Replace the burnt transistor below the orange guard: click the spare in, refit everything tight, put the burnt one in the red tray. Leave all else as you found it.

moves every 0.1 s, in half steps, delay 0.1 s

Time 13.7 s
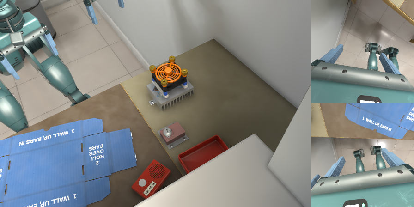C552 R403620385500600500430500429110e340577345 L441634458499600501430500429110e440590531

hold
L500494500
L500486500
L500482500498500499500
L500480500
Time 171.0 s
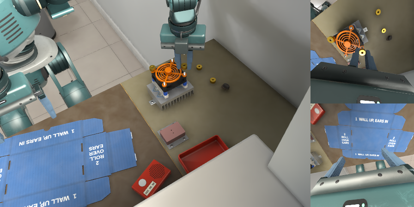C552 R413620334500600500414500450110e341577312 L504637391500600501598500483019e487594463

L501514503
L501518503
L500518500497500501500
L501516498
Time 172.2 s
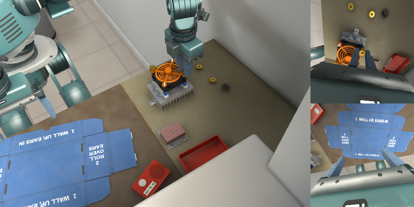C552 R413620334500600500414500450110e341576312 L504643391500600499555499416018e487595464

hold
L502502501502500501510
L504500500502500501507
L507500497
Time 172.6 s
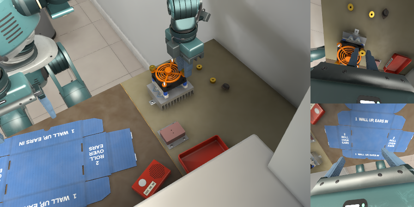C552 R413620334500600500414500450110e341576312 L504643391499600500554500416027e487595464

L507498497
L511500502
L515500507
L516500505
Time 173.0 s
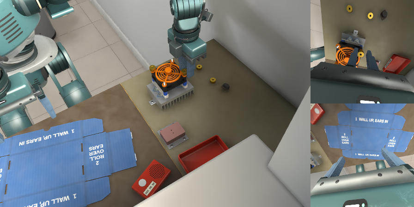C552 R413620334500600500414500450110e341576312 L506643391499600500554501416026e487595463

L516500500499500497500
L517500491
L516500484
L512500477
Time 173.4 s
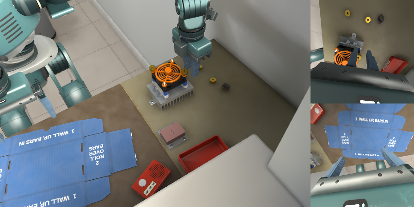C552 R413620335500600500414500450110e341576312 L509643391500600501554500416026e487595463

L508500475
L501500479
L492500481
L476500478
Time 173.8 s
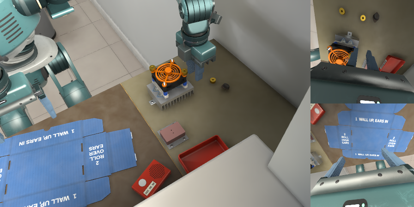C552 R413620335500600500414500450110e341576312 L511643387500600500554500416025e488596458

L461500476e504492489
L463500485e501492494
L476498497
L480500509
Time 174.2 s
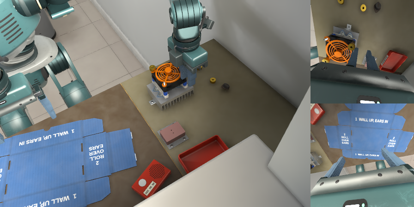C552 R413620334500600500414500450110e341577312 L506643383501600500554499416025e489595456

L482500517
L486500524
L491500523
L499500521
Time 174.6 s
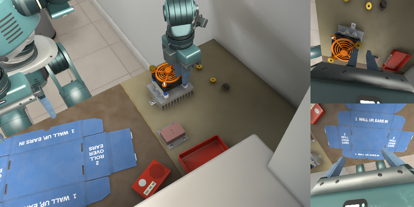C552 R413620334500600500414500450110e341577312 L502643385500600499554499416025e488595459

L509500520
L525500524
L538500525
L533500515
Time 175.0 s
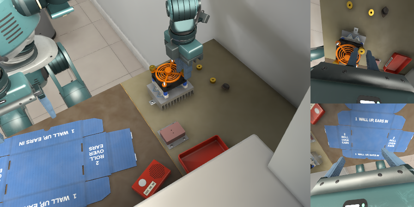C552 R413620335500600500414500450110e341577312 L504643390500600500554500416026e487594462

L521500503
L519500492
L516500484
L516500477
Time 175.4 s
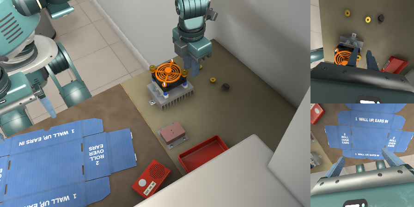C552 R413620335500600500414500450110e341577312 L509643391500600500554500416026e487594463

L513500475
L503500479
L492500481
L477500479
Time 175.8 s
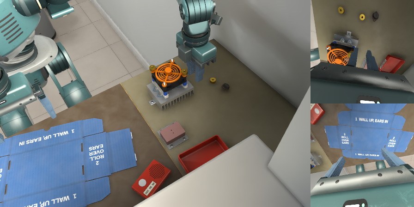C552 R413620334500600500414500450110e341577312 L511643387500600500554500416025e489595458

L465500477
L467500485
L477500496
L480500507
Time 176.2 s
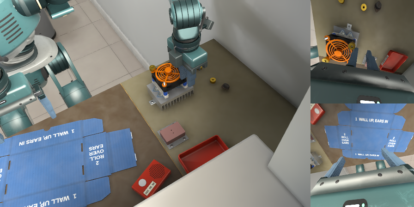C552 R413620334500600500414500450110e341577312 L505643382500600500554500416025e489595455

L481500516
L485500521
L491500523
L498500522
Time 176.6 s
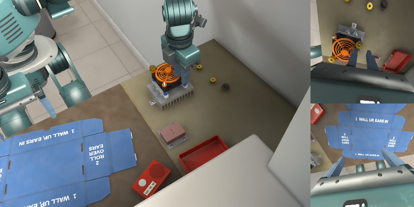C552 R413620334500600500414500450110e341577312 L501643386500600500554500416025e488595459

L507500520
L513500517
L517500515
L511500509
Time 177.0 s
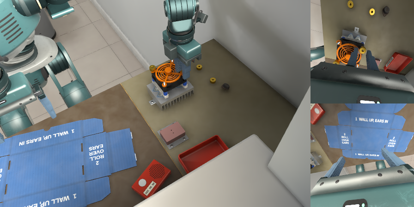C552 R413620334500600500414500450110e341577312 L503643390500600500554500416025e487595463

hold
hold
L500502500500544500483
L500502500500590500500
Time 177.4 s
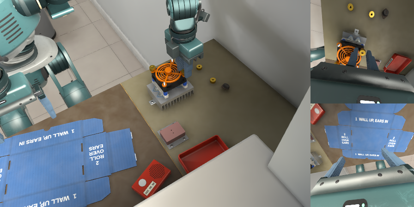C552 R413620334500600500414500450110e341577312 L503643391500600500551500414025e487595464

L500500500500606500500
L500500500501608498500
L500500500501608498500
L500500500501606498500
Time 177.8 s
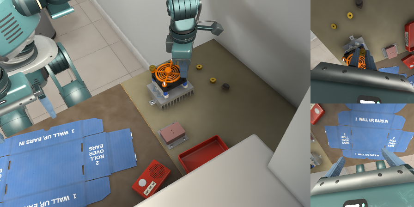C552 R413620334500600500414500450110e341577312 L504643391500600500483500401018e487595464

L500500500501606498500
L500500500501606498500e502496501
L500500500501606498500
L500500500501608498500
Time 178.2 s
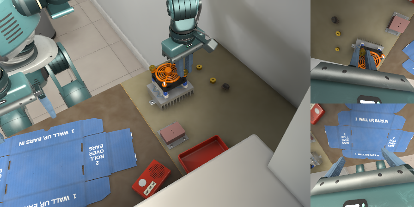C552 R413620334500600500414500450110e341576312 L504643391500600500417500444018e487595464

L500500500501606498500
L500500500501606498500
L500500500499606497500
L500500500499602497500
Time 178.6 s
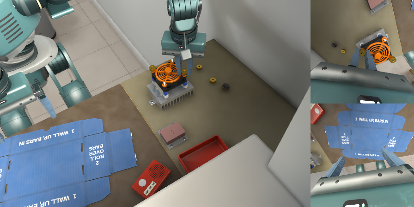C552 R413620334500600500414500450110e341577312 L504643391500600500405500532018e487595463

L500500500501574498500
L500500500500550500500
L500500500500538500500
L500500500498536499500e502494501
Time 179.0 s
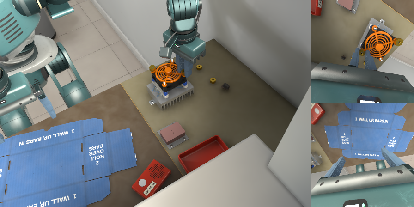C552 R413620334500600500414500450110e341577312 L504643391500600500434500575018e487595463

L500498500498536499500
L500498500500540500500
L500500500499564497500
L500500500499592497500
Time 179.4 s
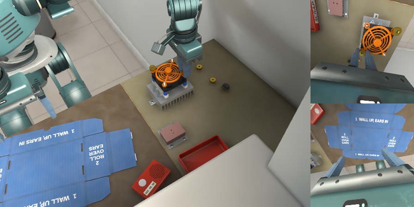C552 R413620334500600500414500450110e341576312 L504643391500600500461500592018e487595464

L500500500500604500500
L500500500500602500500
L500500500500576500500
L500500500501550498500
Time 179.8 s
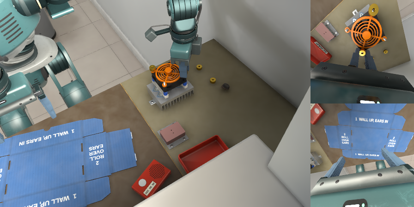C552 R413620334500600500414500450110e341576312 L504644391500600500533500594018e487595464

L500500500501538498500
L500500500500536500500
L500500500500536500500
L500500500500536500500
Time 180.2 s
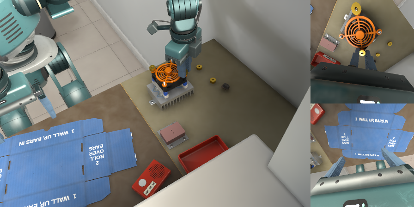C552 R413620334500600500414500450110e341576312 L504644391500600500557500582018e487595463

L500500500500536500500
L500500500500534500500
L500500500500534500500
Re502500501 L500500500500536500500e499492502
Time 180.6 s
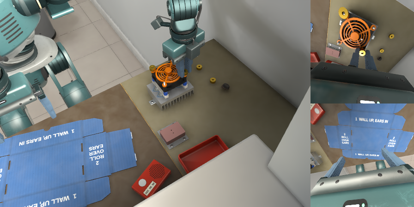C552 R413620334500600500414500450110e341576312 L504644391500600500579500562018e487595463

L500500500498536499500
L500500500498532499500
L500500500500520500500
hold
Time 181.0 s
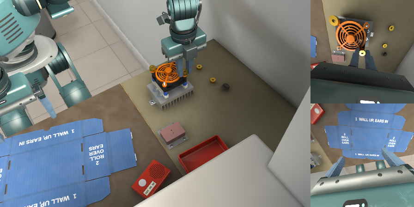C552 R413620334500600500414500450110e341577312 L504644391500600499591500541018e487594464

hold
L502500501500458500510
L502500501500412500508
L500500500500398500500
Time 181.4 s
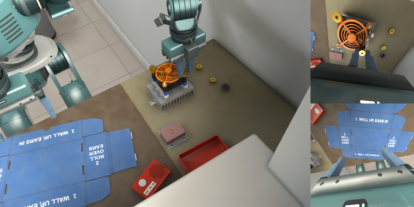C552 R413620334500600500414500450110e341577312 L504644391500600499586500551019e487594464

L498500499500396500500
L500500500499396502500
L500500500499398502500
L500500500501396503500
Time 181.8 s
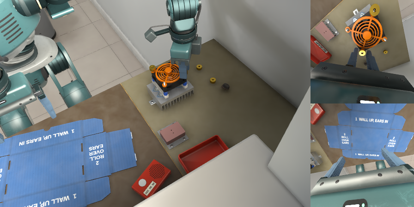C552 R413620334500600500414500450110e341577312 L504644391500600499515501599026e487595464

L500500500501412503483
L500500500500484500500
L500500500501562498500
L500500500501598498500
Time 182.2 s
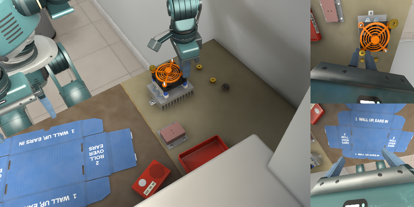C552 R413620334500600500414500450110e341577312 L504644391500600500482500598018e487595464

L500500500500604500500e501494503
L500500500500604500500
L500500500498602499500
L500500500499604497500
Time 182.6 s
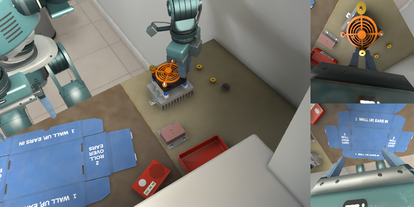C552 R413620334500600500414500450110e341576312 L504644391500600500549500587018e487594463

L500500500501598498500
L500500500500560500500
L501500503500522500500
hold
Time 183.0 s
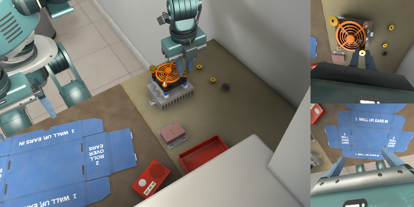C552 R413620334500600500414500450110e341576312 L504644391500600500592500540018e487595464

hold
L500500500500500500510
L500500500500500500508
hold
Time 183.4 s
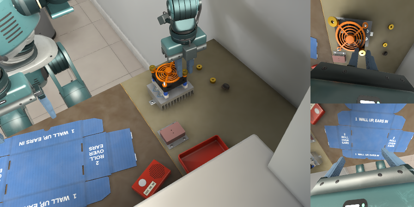C552 R413620334500600500414500450110e341576312 L504644391500600499592500539026e487595464

hold
L500498500
L500488500
L501476503500494500500
L508470514500462500500
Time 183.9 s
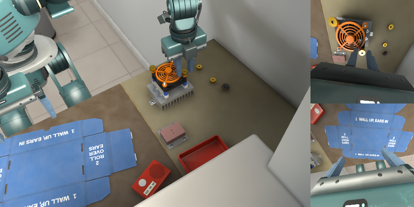C552 R413620334500600500414500450110e341576312 L504643391500600500592500539026e487595464

L515474533500426500500
L528484559500410500500
L538496581499406502500
L543508591499406502500
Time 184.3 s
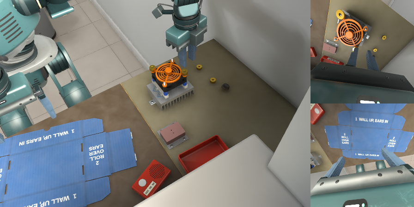C552 R413620334500600500414500450110e341576312 L507637398501600500565500576026e485593469

L544520590502406501500e472492558
L534546567502408501500e478498540
L523572547500406500500e485500528
L512586523500406500500e495500513
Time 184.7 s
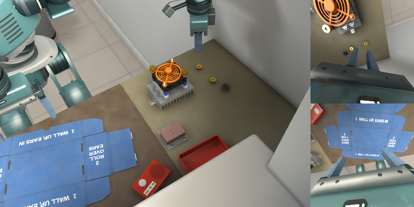C552 R413620335500600500414500450110e341577312 L515641415500600500507500600026e479591481

L505582508500408500500e501502498
L500564500500406500500e504502493
L500540500500412500500e504502493
L500516500500446500500e502502497
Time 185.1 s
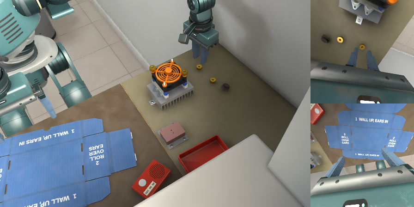C552 R413620334500600500414500450110e341577312 L517658420500600500439500579026e478591482

hold
L498500499
hold
L500502500
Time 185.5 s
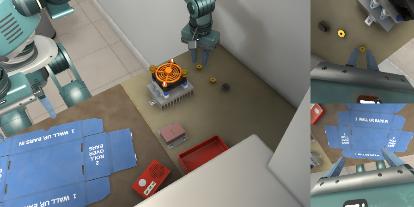C552 R413620334500600500414500450110e341577312 L517662420500600500417500555026e479591482

L500512500
L498524499
L498526499
L500522500
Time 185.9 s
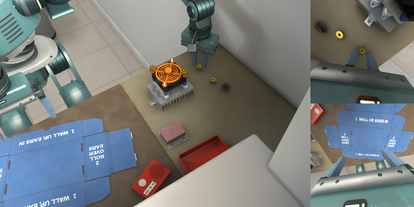C552 R413620334500600500414500450110e341577312 L517665419500600500417500556026e479592481

L500512500
L500504500
hold
L500500500499500502489
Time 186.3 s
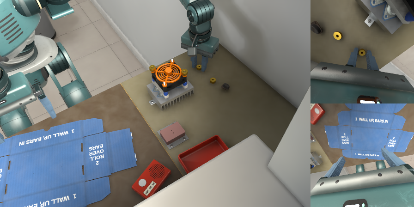C552 R413620334500600500414500450110e341577312 L517668419500600500417500556026e479592481

hold
hold
hold
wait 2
L500490500
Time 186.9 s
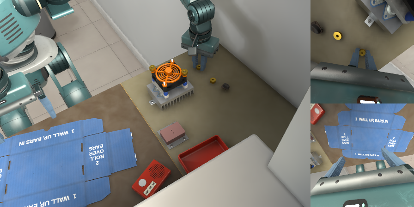C552 R413620334500600500414500450110e341577312 L517668419500600500417500556018e479592481

L500476500500494500500
L500454500500470500500
L500436500500444500500
L498420499500428500500
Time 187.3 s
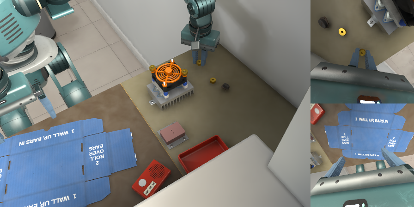C552 R413620334500600500414500450110e341577312 L517660419500600500409500541018e479591482

L494414499500422500500
L481418489500420500500
L464434478499418502500
L446456465499418502500
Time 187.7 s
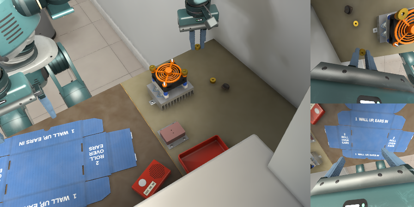C552 R413620334500600500414500450110e341577312 L514642418501600500402501482018e478590483

L431478459501420503500
L430490458501418503500
L440498464499416502500
L457502474499416502500
